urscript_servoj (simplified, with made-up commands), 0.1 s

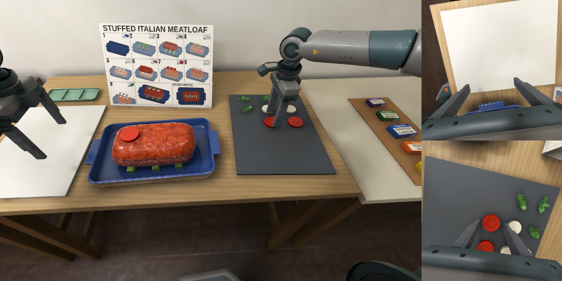R joints 97 48 -106 96 -86 78 -39, 634 -320 45, 0 0 -100, 100 -7 0, 69. L joints 104 59 -107 100 -84 84 -55, 595 401 98, 0 0 -100, 100 -8 0, 128. Torso joints 685. Base. Head -9 49. Camera 132 -11 546, 64 -10 -76, -15 -99 0
right: servoj([1.6971, 0.8401, -1.8555, 1.6700, -1.5089, 1.3698, -0.6836])
right: rq_move(118)
left: servoj([1.8118, 1.0303, -1.8612, 1.7466, -1.4621, 1.4668, -0.9595])
left: rq_move(1)
set_torso([0.685])
set_base([0.000, 0.000, 0.0000])
set_head([-0.1509, 0.8632])

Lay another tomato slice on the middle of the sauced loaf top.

right: servoj([1.6705, 0.8409, -1.8620, 1.6704, -1.5288, 1.3459, -0.6802])
right: rq_move(121)
